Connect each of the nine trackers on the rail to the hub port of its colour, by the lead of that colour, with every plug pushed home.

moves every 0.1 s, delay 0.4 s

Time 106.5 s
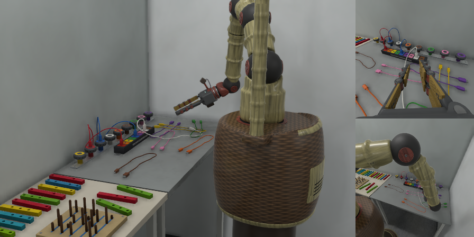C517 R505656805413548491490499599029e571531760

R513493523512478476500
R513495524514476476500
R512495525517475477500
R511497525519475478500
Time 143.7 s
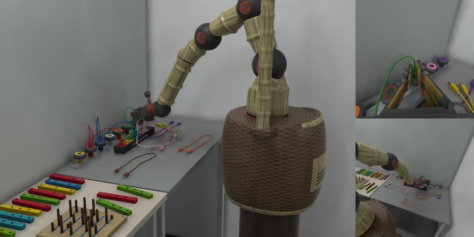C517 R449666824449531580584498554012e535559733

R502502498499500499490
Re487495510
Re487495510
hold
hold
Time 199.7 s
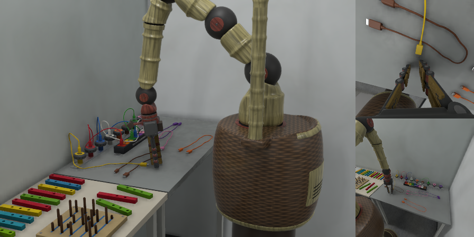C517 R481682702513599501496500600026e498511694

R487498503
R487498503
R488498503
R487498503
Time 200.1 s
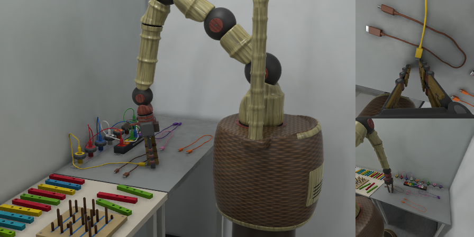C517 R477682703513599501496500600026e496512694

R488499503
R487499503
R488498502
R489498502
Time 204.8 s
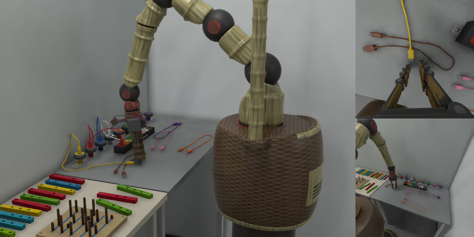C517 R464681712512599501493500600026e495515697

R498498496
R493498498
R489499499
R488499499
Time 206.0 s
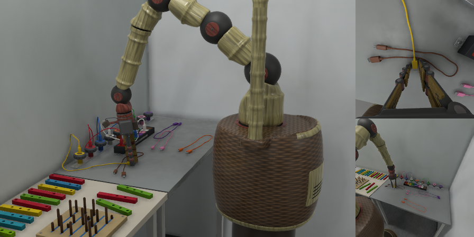C517 R455682709512599501493500600026e491519694

hold
hold
hold
hold
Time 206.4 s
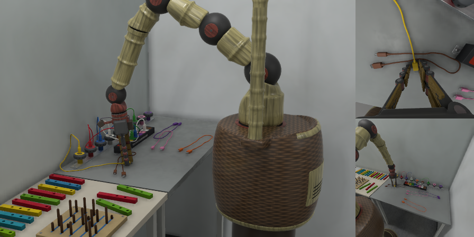C517 R451682709512599501493500600026e490520694

R500499500500499500500
R496499499500495499500
R492499499500491499500
R490500500500491499500
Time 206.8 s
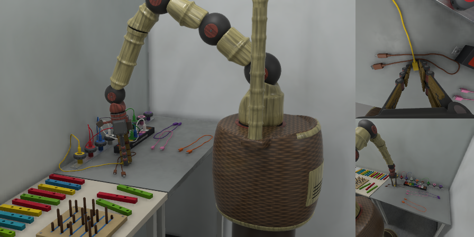C517 R450682709512599501493500600026e490520694

R492500500500492500500
R496501500500495500500
hold
hold
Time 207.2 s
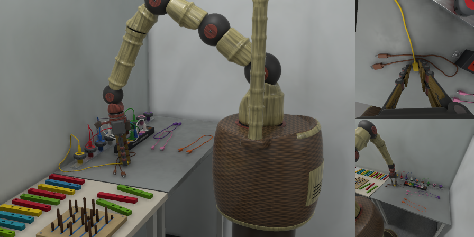C517 R449682709513599502488500599026e489521693

R501500501499500500474
hold
R501501500500500500500
hold
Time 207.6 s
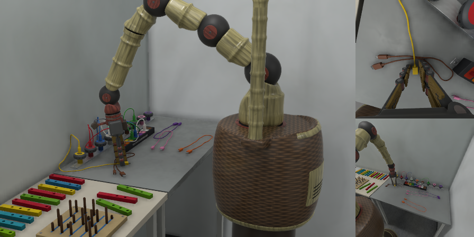C517 R446682709514599503479500598026e488523692

R501500500
hold
hold
hold
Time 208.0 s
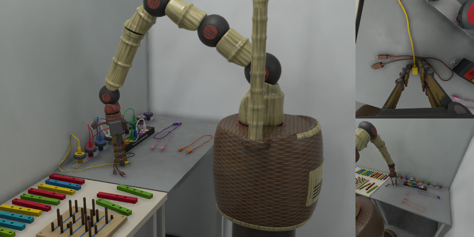C517 R445682709514599503479500598026e488523692

hold
hold
hold
hold
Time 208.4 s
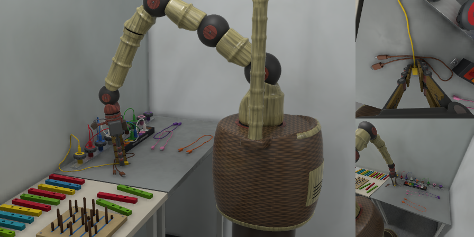C517 R445682709514599503479500598018e488523692

hold
hold
R502490500
R502479501499500501500
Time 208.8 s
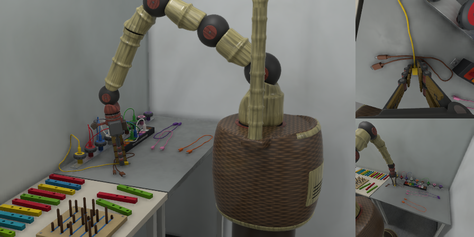C517 R445682709514599503479500598016e488523692

R502465503499500506500
R504457506497500511500
R505459510496500518500
R505468514495500521500
R504479515496501518500
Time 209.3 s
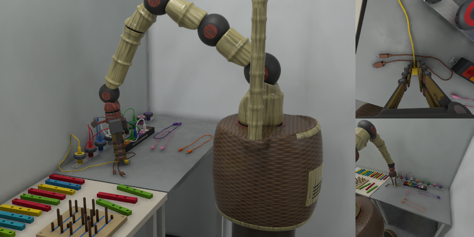C517 R445679709513599503478500598016e490520692

R502486514496501514500
R502491511497501512500
R503492511498502512500
R504492511499502511500
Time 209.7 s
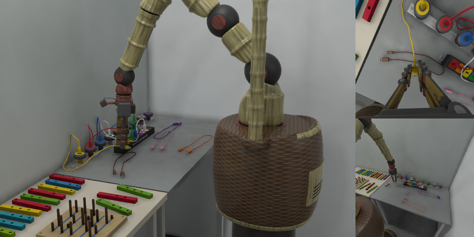C517 R447664712490599498478500598016e504504695

R504493511499503511500
R503494511498504510500
R502495510498504510500e512507507
R502496511499504510500
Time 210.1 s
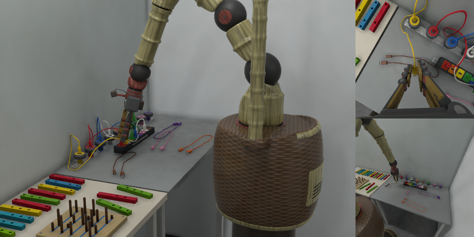C517 R447660717474596494480500598016e512500699

R503497512499505511500
R503496514499507514500
R504497517499508517500
R504498521500510520500
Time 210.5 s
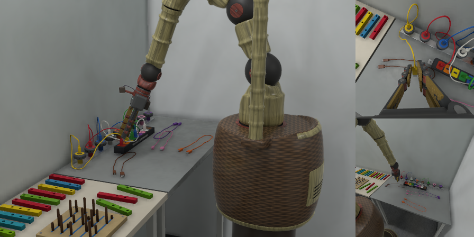C517 R448658721459591494485500599016e520502702

R503499526500512524500
R503501530502514528500
R502502532504515530500
R502503533505516531500
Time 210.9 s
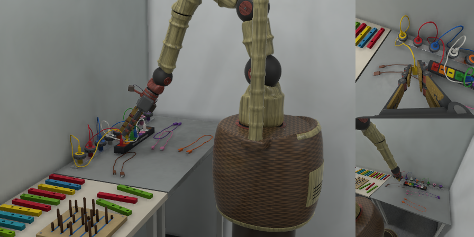C517 R449657727441581497495500600016e528507703

R502505535507517530500
R503511536507516526500
R503520536506512518500
R503524533503507510500
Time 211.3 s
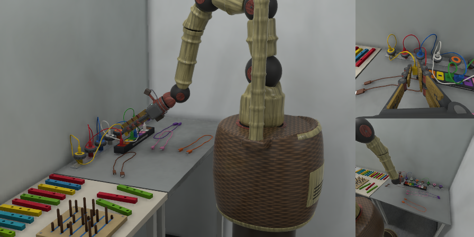C517 R449658739416553511513500599016e534522708

R504519525501503505500
R505511515
R504504506
R501500501
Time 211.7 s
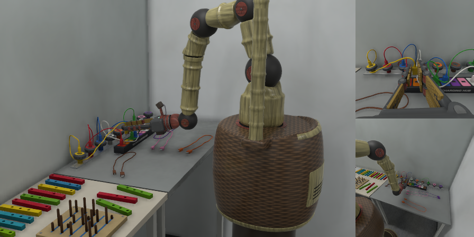C517 R449661753408522531532500595016e530547717

hold
hold
R500499500
hold
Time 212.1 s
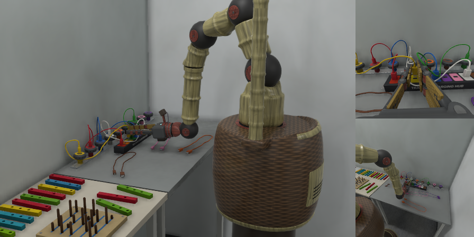C517 R451669763408515535536500593016e530556722

R501499499
R502502498501500501500
R502504498502500502500
R502504499
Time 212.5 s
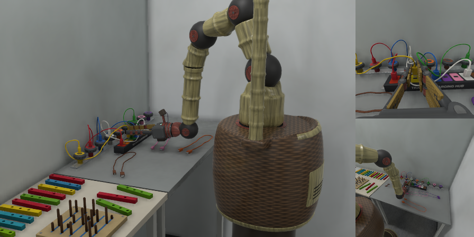C517 R451669762408515535536500593016e530556722

R501502500
R501502499
R501503499
R501505498
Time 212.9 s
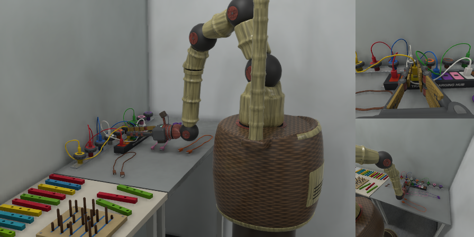C517 R451671762407513536536499593016e529559723

R502508498
R502510498
R502512498
R502513498
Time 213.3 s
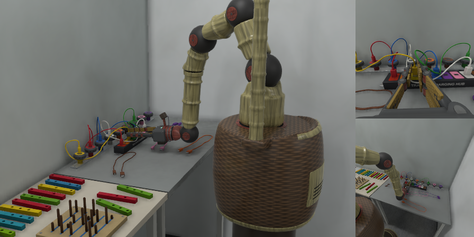C517 R451672762407512536536499593016e529560723

R502515498
Re501507495
hold
hold
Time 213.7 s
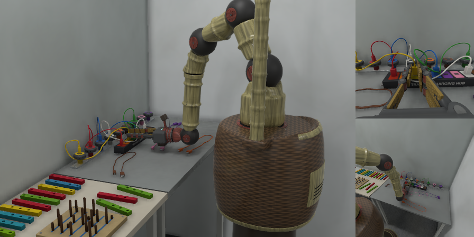C517 R451673762407510536536499593016e529563724

R502505498
R501500498498500497510
R501499499498500497507
hold
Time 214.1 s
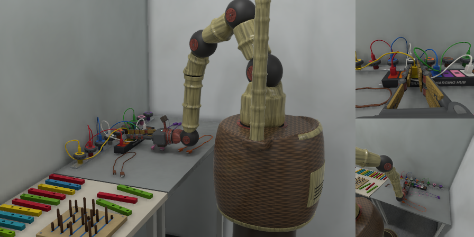C517 R451674762407509536536499593016e529565723

hold
hold
hold
R503497498
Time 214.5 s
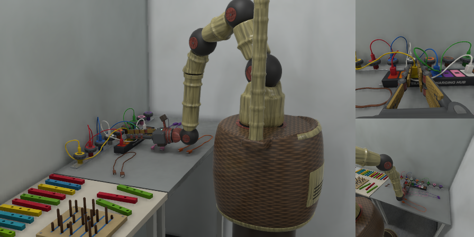C517 R451674762407512536536499593018e529563723

R511496495
R521493491500500499500
R532487488497500493500
R538482485494500486500
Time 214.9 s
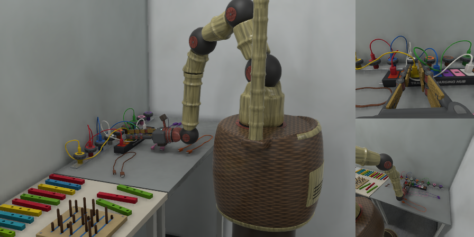C517 R451674762407513535536499593023e529562723

R536479486493495480500
R528479489492488476506
R520481496494480478500
R514486500496475482500
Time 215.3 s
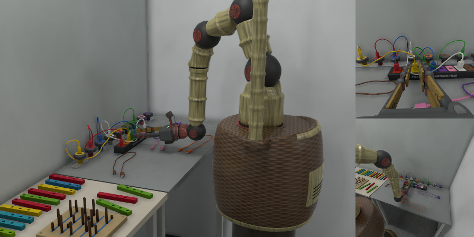C517 R459672759408518535536499593023e533556722

R511491502499472486500
R509491503500470488500
R509492502501469490500
R508492502502468491500
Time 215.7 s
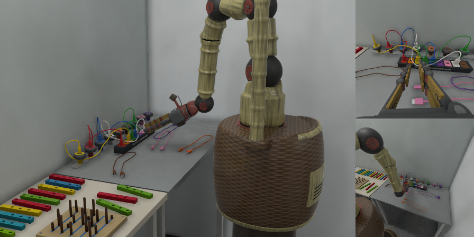C517 R472663754414550515516499599023e545530720

R507493501503466491500
R506492501505464491500
R506493500506462491500
R506493499507460491500
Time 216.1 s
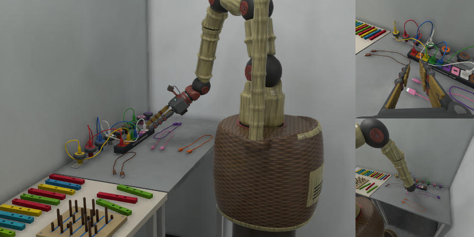C517 R475660756425563480474499597029e548522728

R505493498509458492500
R505492498510457494500
R506492497511456496500
R507492496512455497500
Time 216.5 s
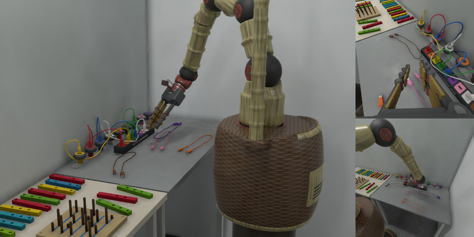C517 R478657756451573452429499571029e543521735

R508493495512455499500
R508493495512455500500
R509494495512455502500
R509494496512455504500
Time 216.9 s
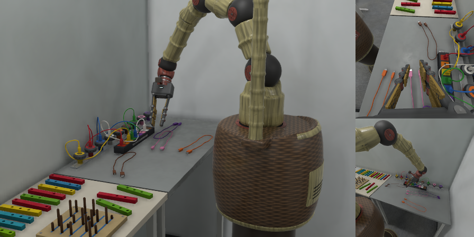C517 R481655756490583445401499517029e533522734

R510496497511455507500
R511497498509455508500
R510501500507456509500
R507505502506457510500
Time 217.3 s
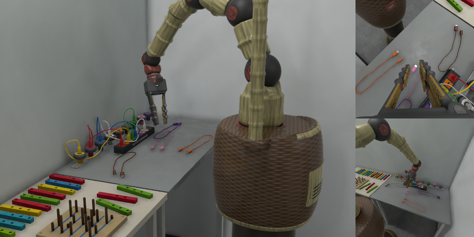C517 R484653754518591463411499454029e525518725

R504507503505457510500
R501508503503458510500
R499508504501460511500
R499507504499462510500
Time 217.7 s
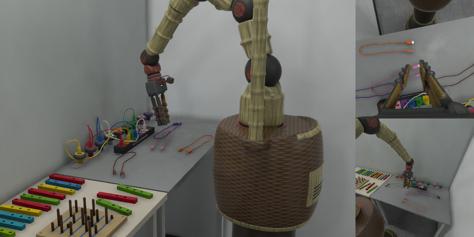C517 R488653754521597489457499410029e527510714

R500507504498464509500
R499507503497465508500
R499507503496466508500
R498507503496466507500
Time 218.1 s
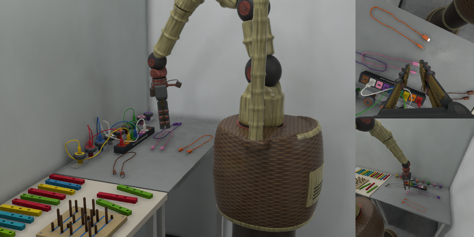C517 R488657755509600501516500401029e531507710

R498508504495465506500
R498511503494464505500
R497516504494463504500
R496521504494463503500
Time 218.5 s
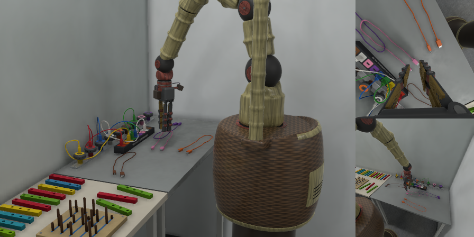C517 R487661757497600497561499421029e534508712

R497523503495473502500
R499522501498488502500
R500515499500497501500
R501506498
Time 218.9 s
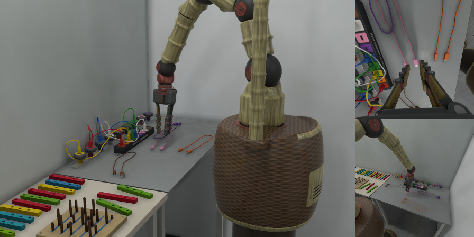C517 R486667759495599486593499463029e533514719

R501500499
hold
hold
hold
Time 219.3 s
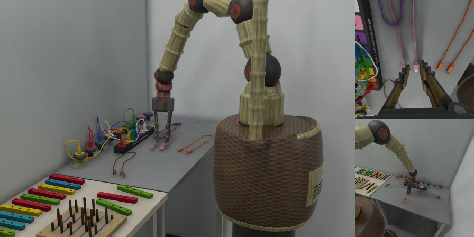C517 R485676759497598482598500480029e529522725

hold
R500498499
R500498498
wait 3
R502503498501501500500
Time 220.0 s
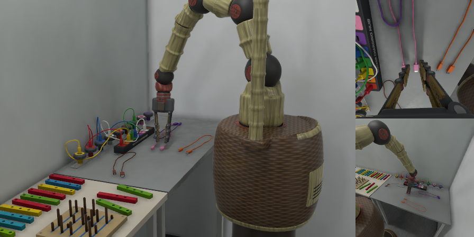C517 R485676759497598482598500480029e529522725

R503508497
R504513496502501500500
R502513498
R501510498
R501506499
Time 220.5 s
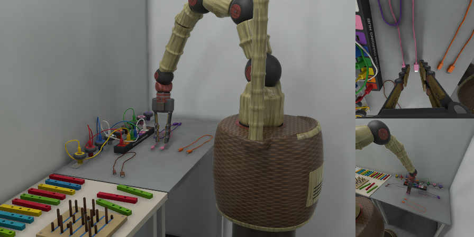C517 R485676759496598483598500479029e529522725

R501502499
hold
R501502499500500500471
hold
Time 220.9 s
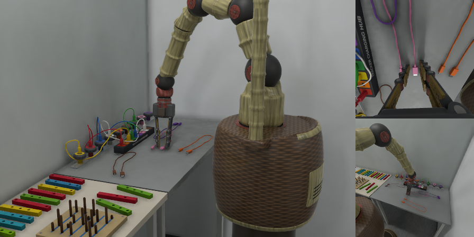C517 R486682758496599484598500478029e527526726

hold
hold
hold
hold
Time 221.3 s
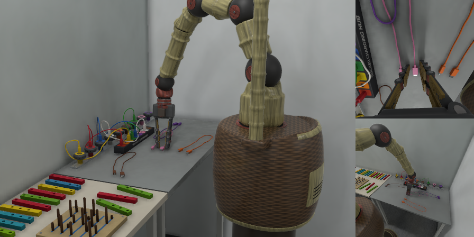C517 R486682758497599484598500478029e527526726

hold
hold
hold
hold
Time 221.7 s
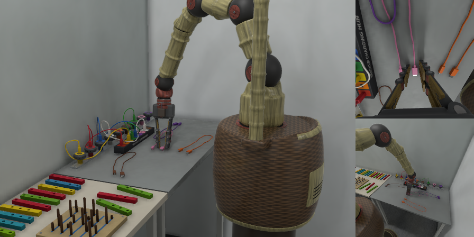C517 R486682758498599485598499478024e527526726

hold
hold
R500487501
R500472504
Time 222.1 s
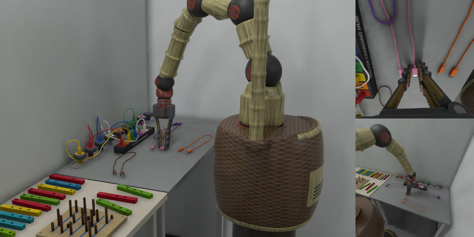C517 R486682758498599484598499478016e527526726

R502457510
R505451514
R505448522
R506449528
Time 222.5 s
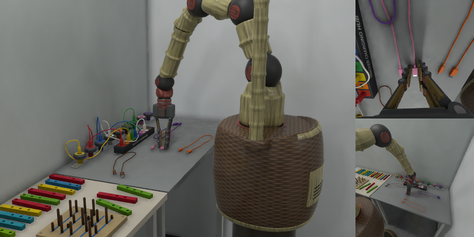C517 R486681758497599484598499478016e527525726

R506451536
R507453540
R508456542
R508459542
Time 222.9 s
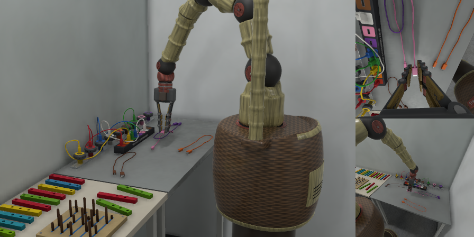C517 R487662764496599485598501478016e534514722

R508462543501500500500
R508462544502500501500
R508460544503500502500
R508457542504500502500
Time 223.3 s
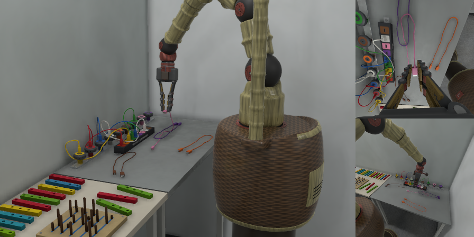C517 R489645779496599484598500478016e540509724

R508454536504500502500
R506450529504500502500
R505446520504500502500
R504443512504500501500
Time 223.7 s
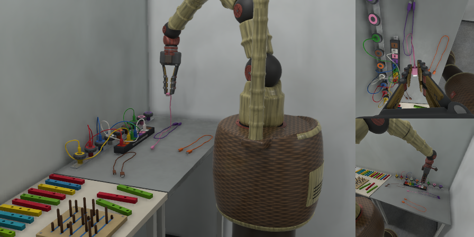C517 R492627800495599486598502478016e543508730

R503439504504500501500
R502437498504500502500
R502438494504500502500
R502440492503500502500
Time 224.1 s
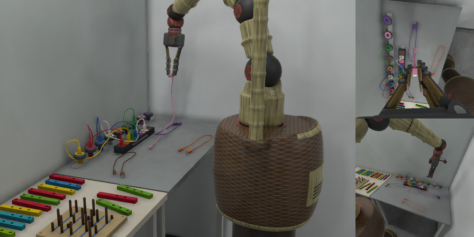C517 R495607813492599491597506478016e547504730

R501441491503500502500
R501442491503500502500
R501441491
R501443490502500501500
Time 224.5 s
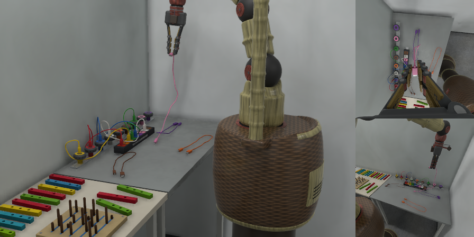C517 R496582814489599497597510479016e551496723

R501454492
R501468493
R501483496
R500492498
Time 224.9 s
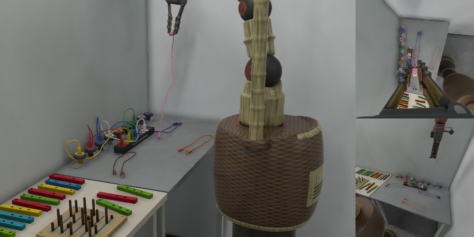C517 R496558811486599501597513479016e554489716

hold
hold
hold
hold
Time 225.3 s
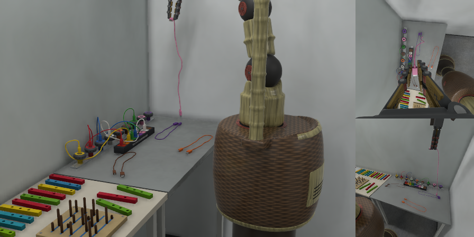C517 R497544809486599503597514479016e555487714

hold
hold
R501498497
hold
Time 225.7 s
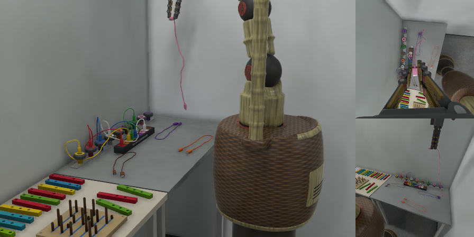C517 R497544809486599502597514479016e555487714

hold
hold
hold
hold
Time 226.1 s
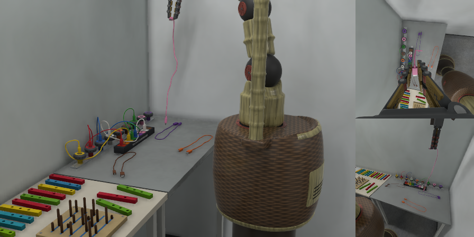C517 R497544809486599502597514479016e555487714

hold
R500498498
hold
hold
